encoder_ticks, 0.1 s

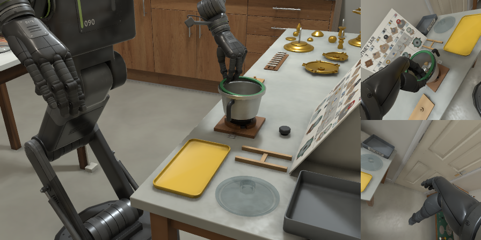R joints 51 76 -25 117 -107 86 -148, 423 -379 320, 0 0 -100, 100 0 0, 96, tips 15 -12 123, 21 106 124, 4 106 125, -13 107 122, -28 104 102. L joints 69 79 -85 139 45 -60 58, 349 251 148, -2 0 -100, -98 22 2, 4, tips 15 -37 124, 24 -57 126, 7 -56 125, -10 -43 56, -22 -41 51. Torso joints 338. Base. Camera 991 -700 584, -59 67 -46, 76 65 -3
2627,2913,1763,3382,827,3030,368,96,15,-12,123,21,106,124,4,106,125,-13,107,122,-28,104,102,2833,2944,1083,3626,2561,1362,2707,4,15,-37,124,24,-57,126,7,-56,125,-10,-43,56,-22,-41,51,338,0,0,2048

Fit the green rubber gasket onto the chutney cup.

2627,2913,1763,3382,827,3030,368,96,15,-12,123,21,106,124,4,106,125,-13,107,122,-28,104,102,2833,2944,1083,3626,2561,1362,2707,0,16,-37,124,24,-57,126,7,-56,125,-10,-44,55,-22,-41,51,338,0,0,2048
